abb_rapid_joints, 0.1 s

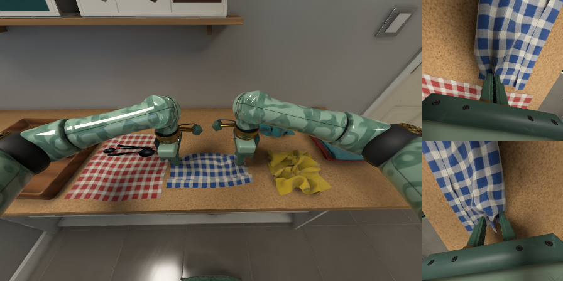R joints 91 28 -82 101 118 -114 20, 502 -98 861, 0 1 -100, 100 -1 0, 28. L joints 88 33 -80 105 118 -117 20, 493 124 853, 0 0 -100, -100 0 0, 3. Torso joints 230. Base. Head 0 46. Camera 195 0 1265, 70 0 -72, 0 -100 0
T_ROB_R: MoveAbsJ [91.2,28.4,-82.2,101.0,118.0,-114.1,19.7], vmax, fine, tool0;
T_ROB_R: g_MoveTo 28.3;
T_ROB_L: MoveAbsJ [88.3,32.6,-80.1,104.8,117.9,-116.9,20.0], vmax, fine, tool0;
T_ROB_L: g_MoveTo 3.4;
Set_torso [230.4];
Set_base [0.0,0.0,0.0];
Set_head [0.0,45.8];

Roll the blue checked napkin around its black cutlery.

T_ROB_R: MoveAbsJ [92.1,30.2,-81.9,101.9,119.5,-114.7,18.9], vmax, fine, tool0;
T_ROB_R: g_MoveTo 34.3;
T_ROB_L: g_MoveTo 4.1;
Set_base [-0.2,0.0,0.0];
